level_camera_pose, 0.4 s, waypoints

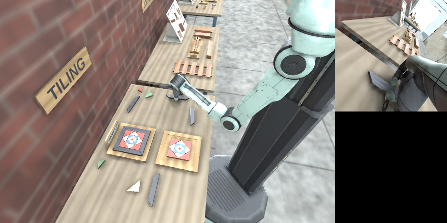R 67 888 943, 0 100 0, 23 0 97, 8, tips 22 36 129, 24 73 131, 8 52 80, -13 49 72. Base. Camera 894, 0 74 68, 100 0 0
R517722486500600500523500597008t500500500i500500500m500500500r500500500 B500500500

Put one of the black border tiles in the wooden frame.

R517718485500600500522500597000t501511495i502488494m500500496r500501497
